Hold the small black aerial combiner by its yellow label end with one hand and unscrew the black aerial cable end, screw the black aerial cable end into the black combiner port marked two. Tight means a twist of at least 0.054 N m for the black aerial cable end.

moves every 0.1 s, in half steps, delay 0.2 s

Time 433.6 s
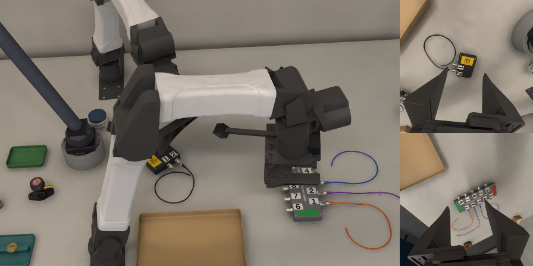C546 R527707418509597524515475596075 L463717450500600496433503574075

hold
hold
hold
hold
hold
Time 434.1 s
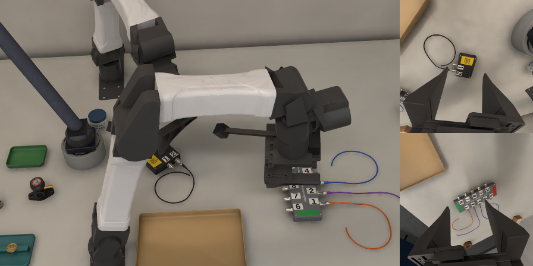C546 R527707418509597524515475596075 L463717450500600496433503574075

hold
hold
hold
hold
hold
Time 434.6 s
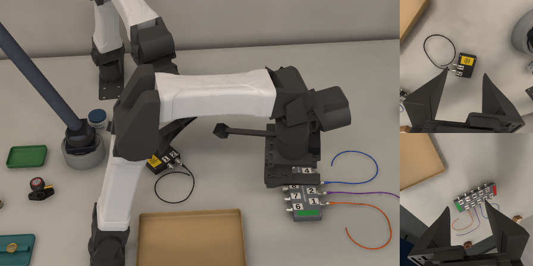C546 R527707418509597524515475596075 L463717450500600496433503574075

done
